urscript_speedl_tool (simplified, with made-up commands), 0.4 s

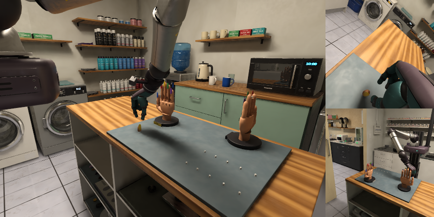R -102 249 716, 0 100 -1, -70 0 71, 16, tips 15 25 124, 15 69 125, 6 43 74, -10 40 66, -22 40 59. Base. Camera 333, 0 29 96, 100 0 0

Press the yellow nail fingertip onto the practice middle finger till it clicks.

speedl(in_tool([0.001, 0.000, 0.014, 0.00, 0.00, 0.00]), a=5)
rq_move(212)
set_thumb([0.000, 0.000, 0.000])
set_index([0.000, 0.000, 0.000])
set_middle([0.000, 0.000, 0.000])
set_ring([0.000, 0.000, 0.000])
set_little([0.000, 0.000, 0.000])
set_base([0.000, 0.000, 0.000])
